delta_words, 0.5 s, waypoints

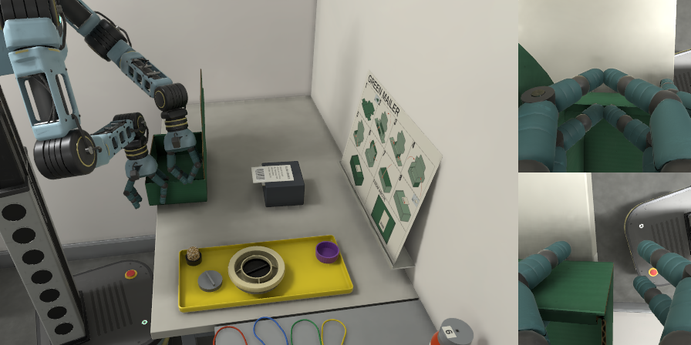R -315 809 997, 14 97 -18, -99 12 -10, 56, tips 19 -36 131, 19 36 131, -19 36 131, -19 -37 131. L -203 735 997, 15 92 -36, -99 11 -11, 0, tips 19 5 130, 19 -8 130, -19 -7 129, -19 6 128. Base. Camera 1615, -1 59 81, 100 1 0

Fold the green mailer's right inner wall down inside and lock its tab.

R down 1 tipaway 0 close 1t500500500i500500500m500500500r500500500 L left 1 down 13 away 2 tipaway 0 open 1t500499500i500503499m500504500r500500501 B500500500
